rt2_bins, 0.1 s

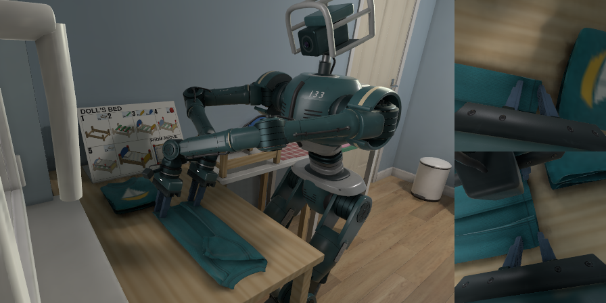R 441 -128 799, 32 1 -95, 6 -100 1, 30. L 565 -117 799, 26 2 -96, 6 -100 0, 30. Base. Camera 846 669 1312, -52 -78 -35, -84 54 5

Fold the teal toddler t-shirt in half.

0 128 129 128 128 129 128 191 128 129 128 127 128 128 190 128 128 128
